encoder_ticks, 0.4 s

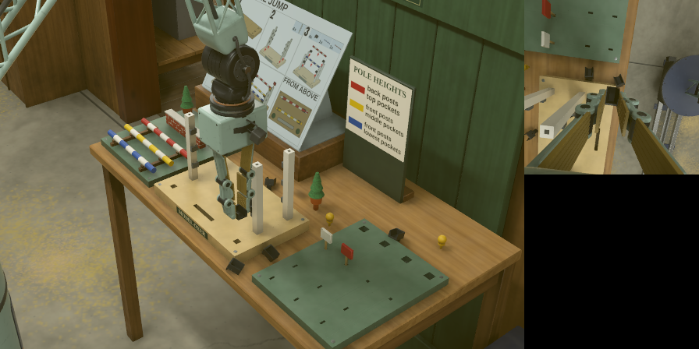R joints 1 41 124 -4 15 -87, 653 -19 948, 0 -2 -100, -100 0 0, 23. Torso joints 237. Camera -106 -1128 1938, 50 66 -56, 80 -60 -1
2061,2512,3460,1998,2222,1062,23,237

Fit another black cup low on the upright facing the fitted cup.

1970,2534,3408,2045,2252,1106,0,237
